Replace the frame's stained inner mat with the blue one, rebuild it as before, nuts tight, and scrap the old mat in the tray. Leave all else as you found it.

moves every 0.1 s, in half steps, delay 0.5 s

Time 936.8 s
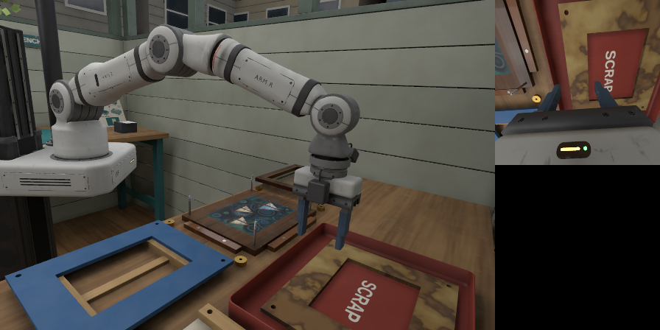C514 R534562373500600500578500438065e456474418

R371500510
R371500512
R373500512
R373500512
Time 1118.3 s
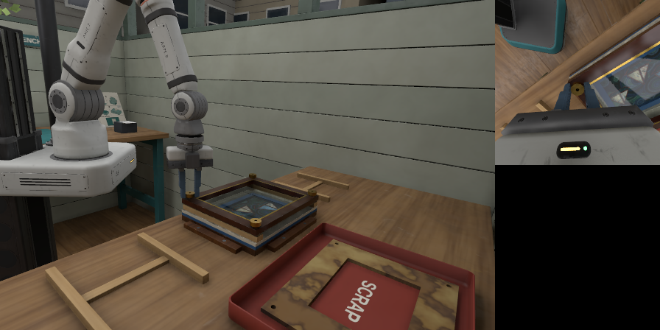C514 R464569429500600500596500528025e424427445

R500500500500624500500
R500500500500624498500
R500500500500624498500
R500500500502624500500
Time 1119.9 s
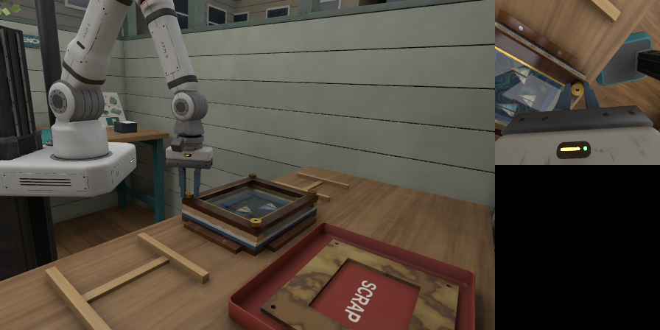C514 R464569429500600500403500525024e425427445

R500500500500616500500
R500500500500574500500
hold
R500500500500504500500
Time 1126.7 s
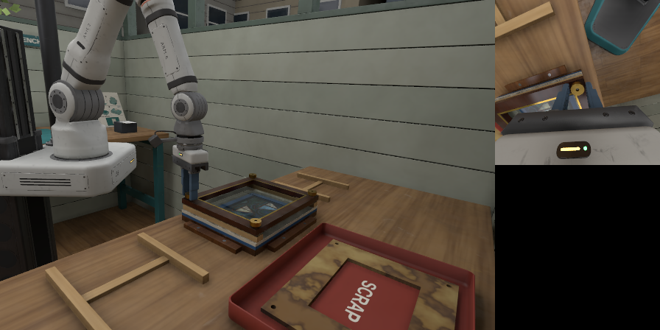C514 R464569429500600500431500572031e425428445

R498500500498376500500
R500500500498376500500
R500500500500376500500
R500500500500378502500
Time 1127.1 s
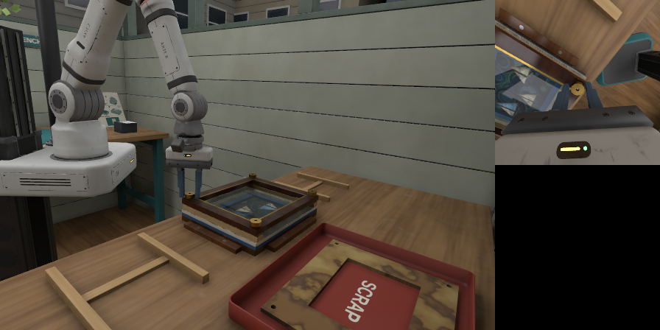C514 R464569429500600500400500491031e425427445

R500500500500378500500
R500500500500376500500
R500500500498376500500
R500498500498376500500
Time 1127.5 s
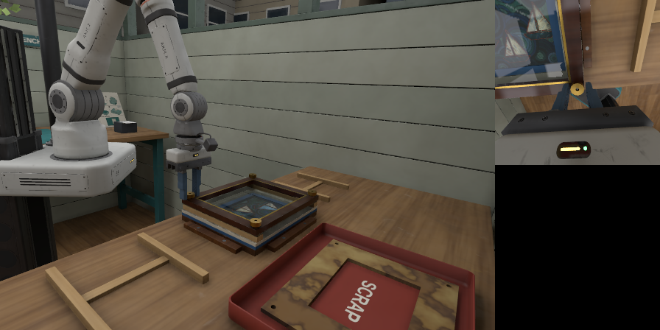C514 R464569429500600500455500411031e425428445

R500498500500376500500
R500500500500376500500
R500500500500378500500
R500500500498378500500
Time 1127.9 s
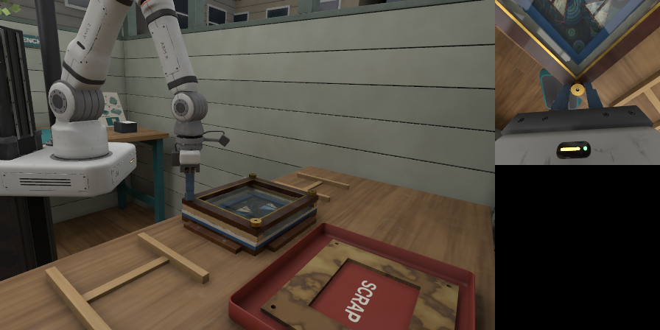C514 R464569429500600500530500405031e425428445

R500500500498376500500
R500500500500392500489
R500500500500476500500
R500500500500566500500
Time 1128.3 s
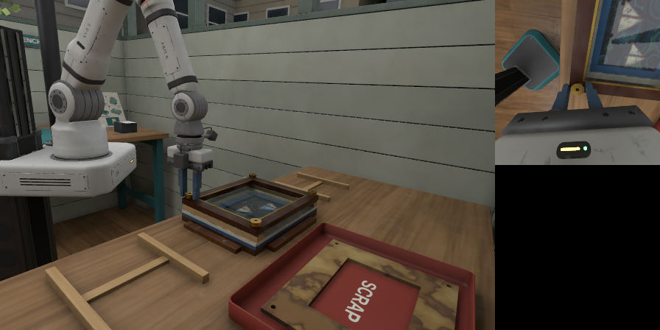C514 R464569429500600500593500464031e425428445

R498500500500614500500
R500500500500624500500
R500500500500624500500
R500500500502624500496
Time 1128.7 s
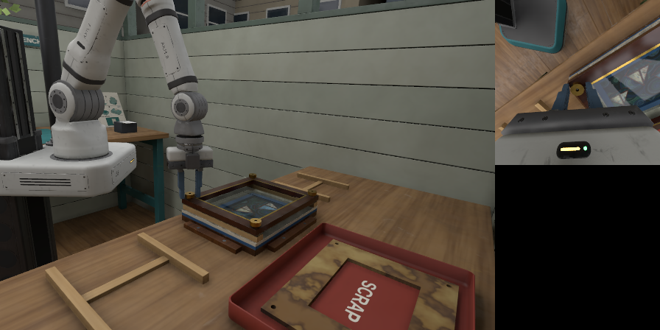C514 R464569429500600500594500535026e425428445

R500500500502624500500
R500500500500624500500
R500500500500624500500
R500500500500622500500
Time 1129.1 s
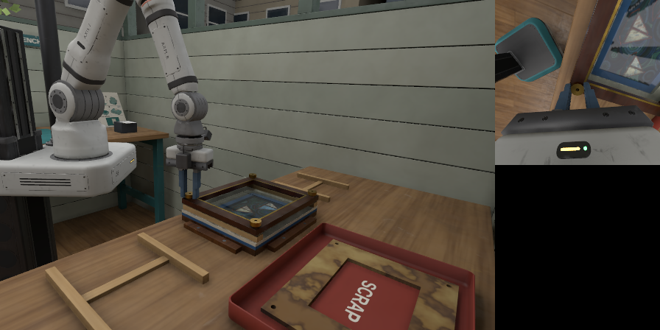C514 R464569429500600499588500453024e425428445

R500500500500622500500
R500500500500624498500
R500500500500624498500
R500500500502624500500
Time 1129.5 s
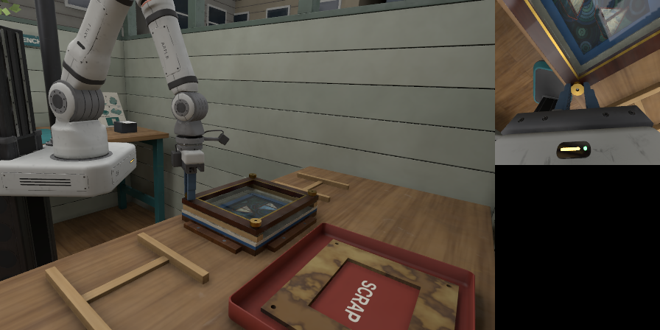C514 R464569429499600500518500402024e425428445

R500500500502624500500
R500500500500624498500
R500500500500624500500
R500500500500624500500
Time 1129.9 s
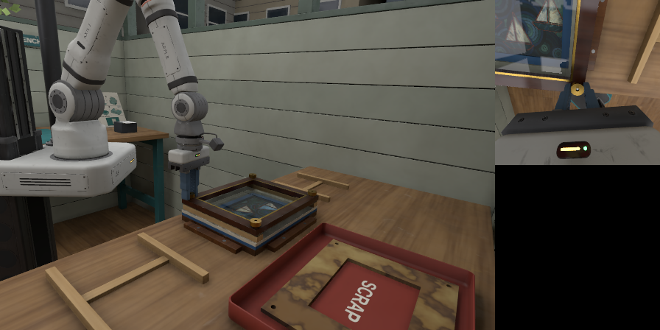C514 R464569429500600500444500417024e425428445

R500500500500624500500
R500500500500624498500
R500500500500624498500
R500498500500624500500
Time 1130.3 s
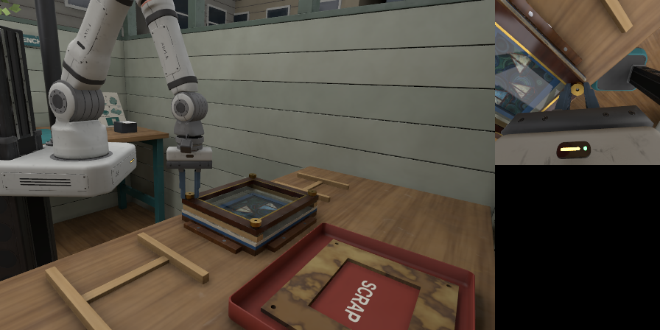C514 R464569429500600500400500492024e425428445

R500500500500622500500
R500500500500614500500
R500498500500574500500
R500498500500530500500
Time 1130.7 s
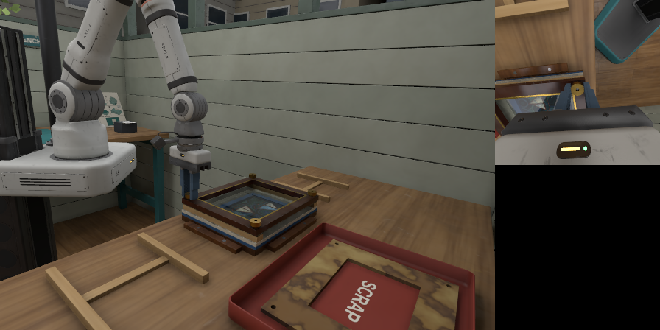C514 R464569429500600500441500580024e425428445

hold
hold
R500498500500450500510
R500498500500400500508
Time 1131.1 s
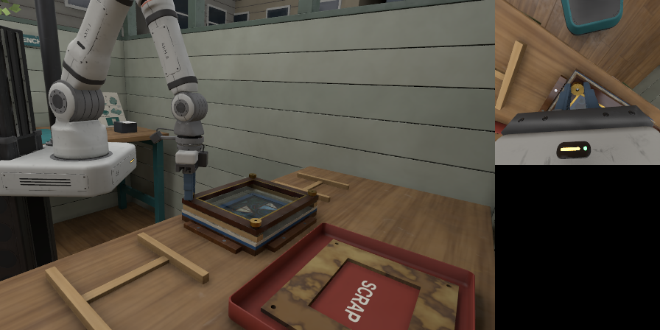C514 R464569429500600500508500600024e425428445

R500498500500378500500
R500500500500376500500
R500500500500376500500
R500500500500376500500
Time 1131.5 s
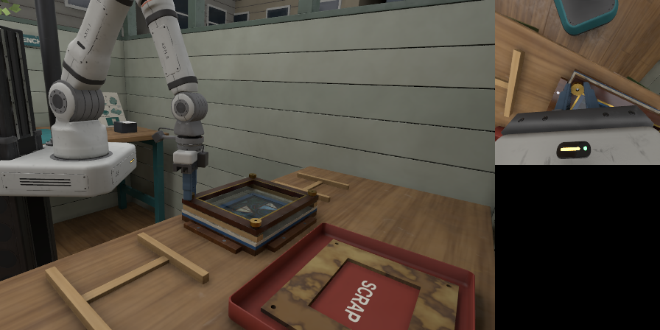C514 R464569429500600500511500599024e425428445

R498500500500376500500
R498500500500376500500
R500500500500376500500
R500500500500376500500
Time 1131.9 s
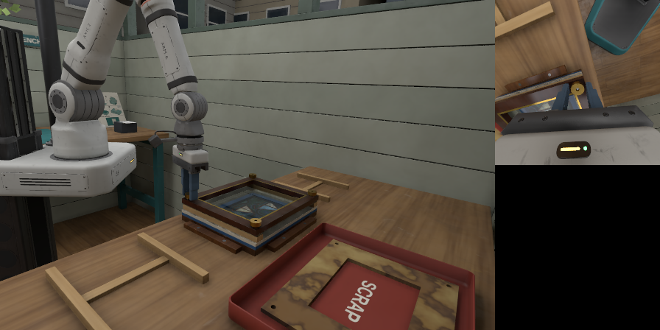C514 R464569429500600500431500572032e425428445

R500500500498376500500
R500500500498376500500
R500500500500376500500
R500500500500378500500
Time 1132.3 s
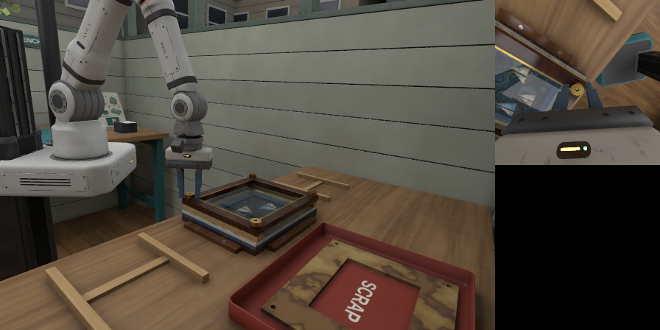C514 R464569429500600501402500480032e425428445

R500500500500378500500
R500498500498376500500
R500498500498376500500
R498500500498376500500
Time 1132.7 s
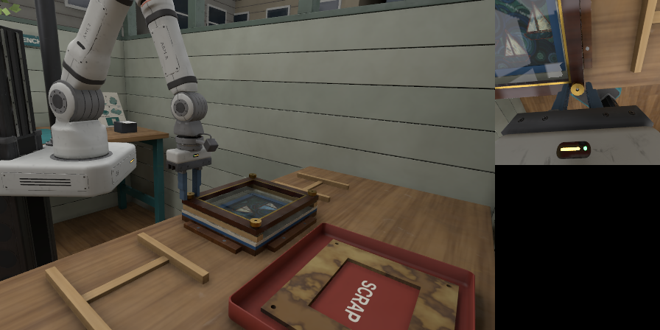C514 R464569429500600500455500411032e425428445

R498500500500376502500
R500500500500376502500
R502500500500376500500
R500500500500376500500
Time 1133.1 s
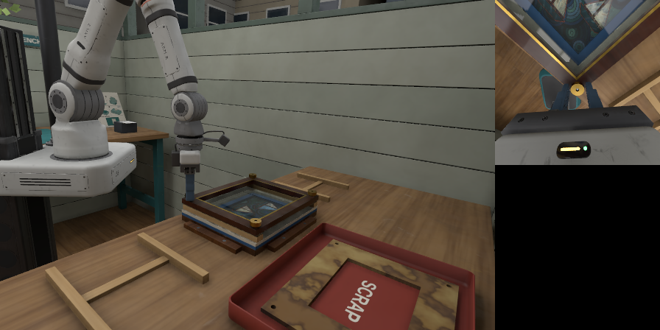C514 R464569429500600500531500405032e425428445

R498500500500378500500
R500500500500378500500
R500500500500376500500
R500498500500384500500
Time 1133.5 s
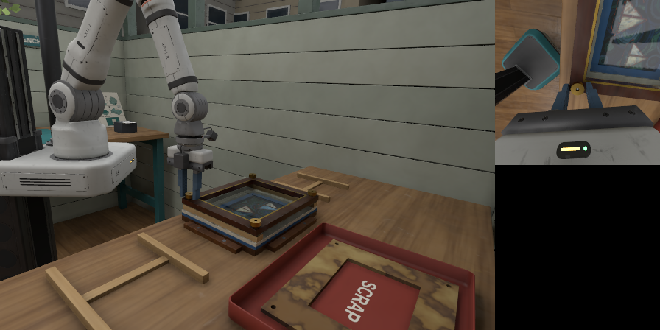C514 R464569429500600500597500476032e425428445

R500498500500426498500
R500500500500472498500
hold
hold
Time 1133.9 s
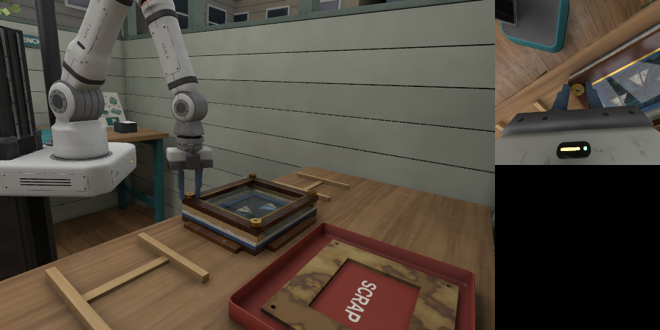C514 R464569429500600500580500560032e425428445

R500500500500500500468
hold
hold
hold
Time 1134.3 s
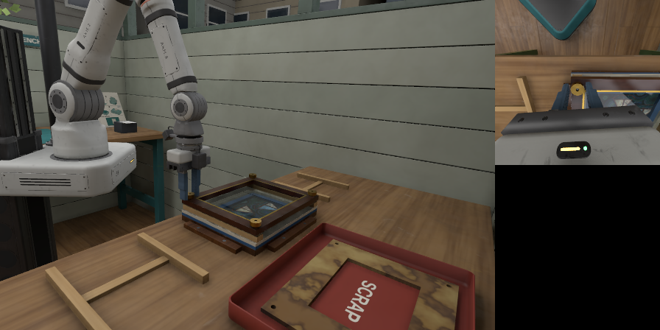C514 R464569429500600500556500583032e425428445

R500498500500508500500
R500498500500546500500
R500498500500588500500
R500498500500610500500
R500498500500616500500
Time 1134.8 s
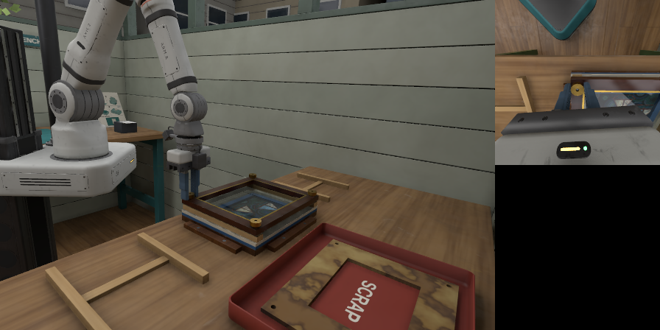C514 R464569429500600500556500583024e425428445

R500498500500616500500
R500498500500616500500
R500500500500616500500
R500500500502616500500
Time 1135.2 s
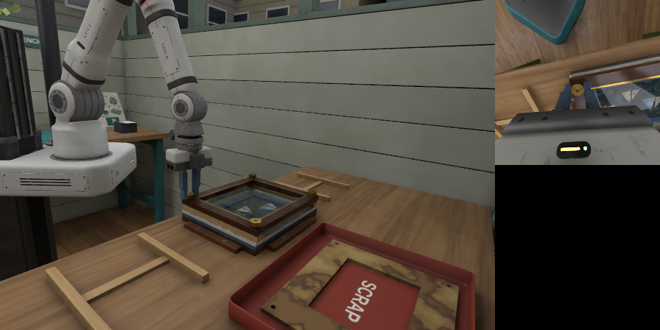C514 R464569429500600500579500561024e425428445

R500500500502616500500
R500500500500616500500
R500500500500616500500
R500500500500614500500
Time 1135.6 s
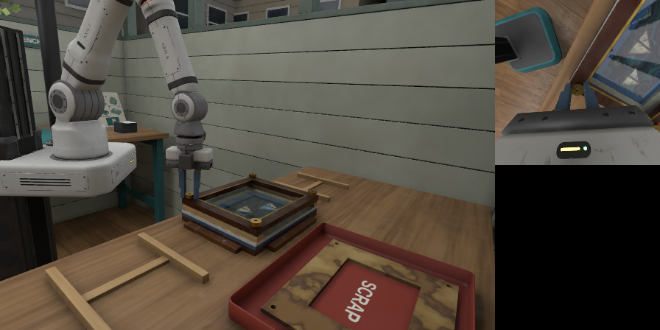C514 R464569429500600500596500472023e425428445

R500500500500614500500
R500500500500616500500
R500500500500616498500
R500500500500616498500
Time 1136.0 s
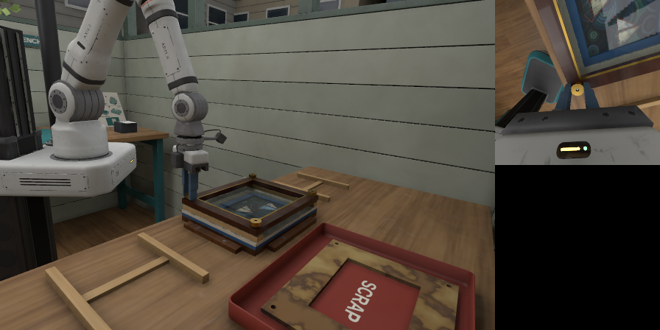C514 R464569429500600500543500410023e425428445

R500500500500616500500
R500500500502612500500
R500500500502592498500
R500498500500572498500
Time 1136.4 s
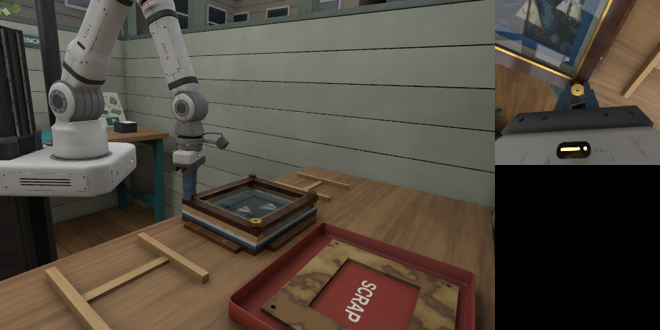C514 R464569429499600500472500404023e425428445

R500498500500560500500
R500498500500558500500
R500498500500558498500
R500498500500556498500
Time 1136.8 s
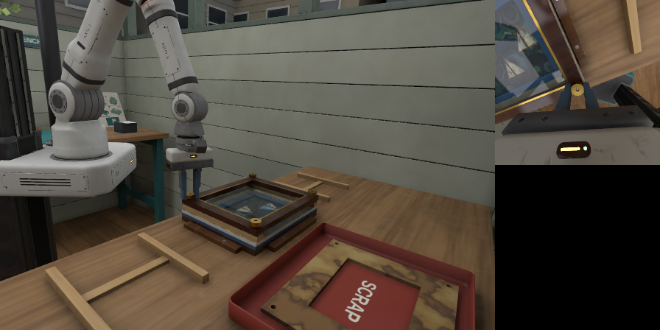C514 R464569429500600500410500456023e425428445

R500498500500556500500
R500498500500558500500
R500498500500558498500
R500498500500558498500
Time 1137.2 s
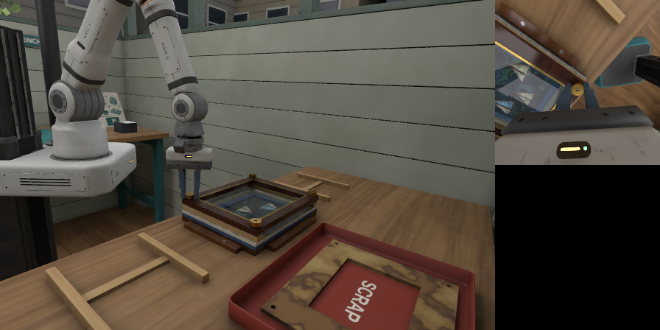C514 R464569429500600500400500508023e425428445

R500498500500558500500
R500498500500556500500
R500500500500490500500
hold
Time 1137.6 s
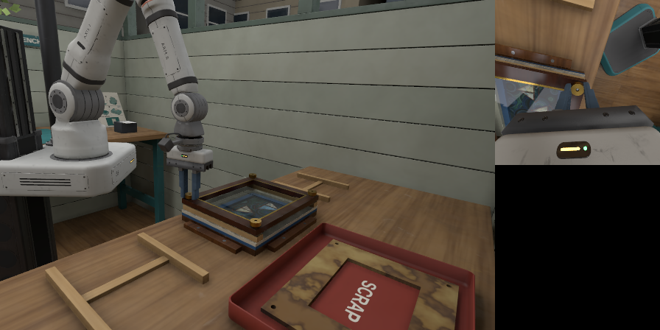C514 R464569429500600500412500547023e425428445

R500500500500482500500
hold
hold
R500500500500498500513
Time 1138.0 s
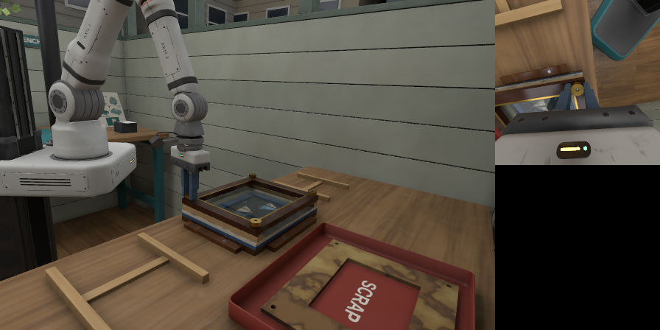C514 R464569429500600500434500575023e425428445

hold
hold
hold
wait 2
R500474500
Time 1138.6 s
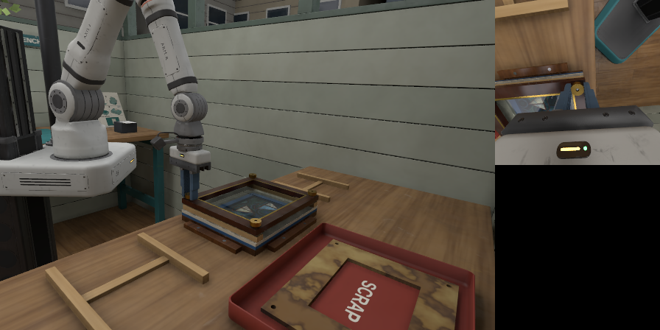C514 R464569429500600500424500565024e425428445

R498446502500496500500
R487424509500480500500
R477414518500460500540
R462414529500434500540
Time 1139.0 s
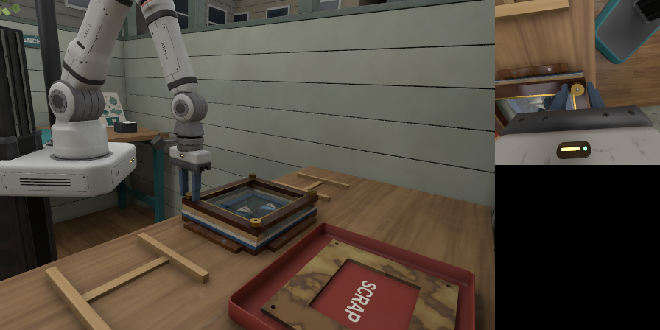C514 R464570429500600500424500565036e425428445

R449418540500414500540
R442422544500404500539
R445426542500406500500
R455440535500424502500
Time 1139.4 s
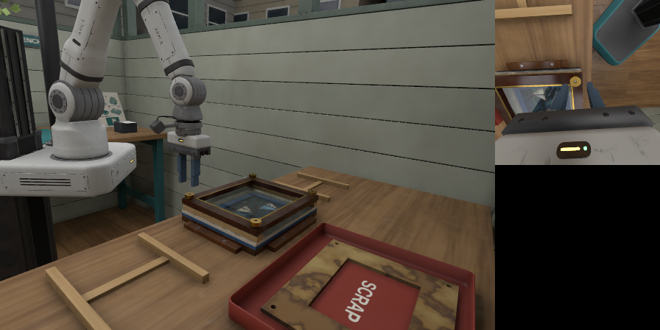C514 R462558430500600500418500557036e417423448

R468458526500446502500
R485478513500470502500
hold
hold
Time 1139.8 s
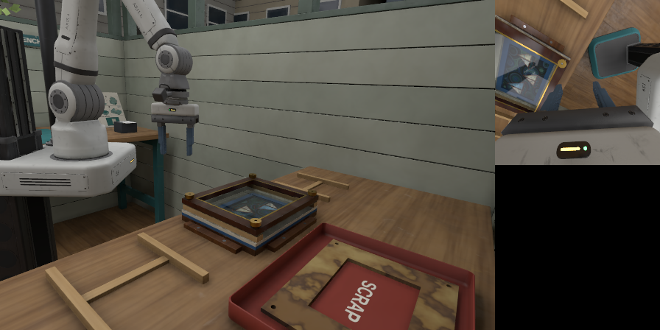C514 R452541438501600500400501499064e395415458

hold
hold
hold
hold
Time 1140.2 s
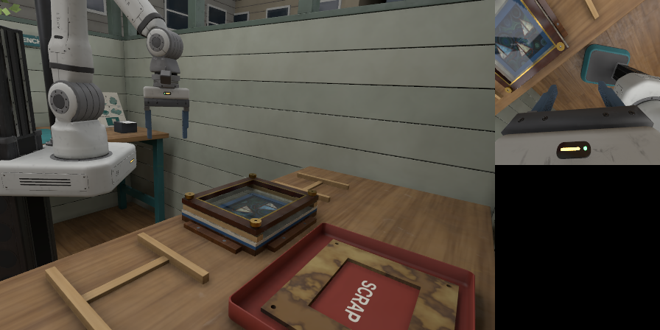C514 R446533443500600500406500465080e380413463

hold
hold
hold
hold
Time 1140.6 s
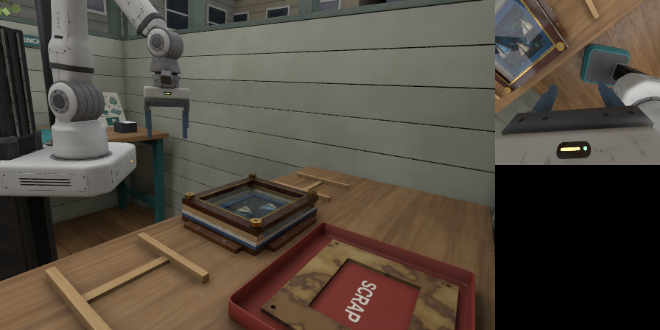C514 R446533442500600500406500465080e380413463

hold
hold
hold
hold
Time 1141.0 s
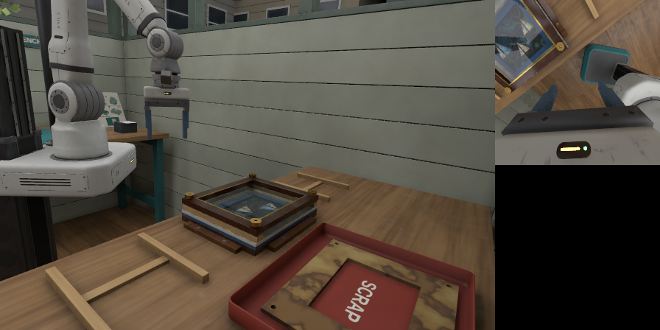C514 R446533442500600500406500466080e380413463

hold
hold
hold
hold
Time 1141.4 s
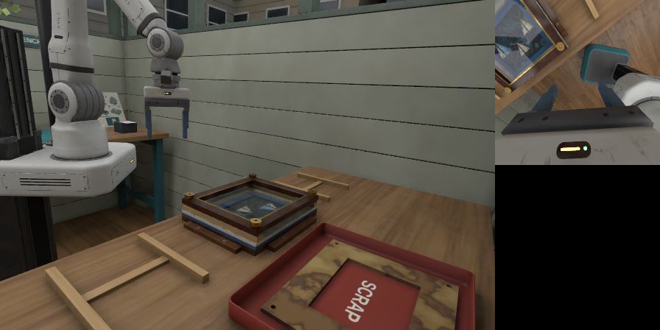C514 R446533442500600500406500466080e380413463

done
